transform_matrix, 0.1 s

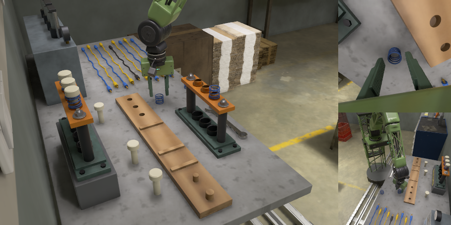R 890 -72 34, 0 0 -100, 90 44 0, 46. Base. Camera 467 867 600, 32 -78 -53, -93 -36 -4
matrix: -0.436 0.900 -0.001 0.890 0.900 0.436 -0.002 -0.072 -0.001 -0.002 -1.000 0.034; gripper: 0.046
base: 0.000 0.000 0.000

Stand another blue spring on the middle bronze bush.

matrix: -0.436 0.900 0.000 0.890 0.900 0.436 -0.002 -0.072 -0.002 -0.001 -1.000 0.028
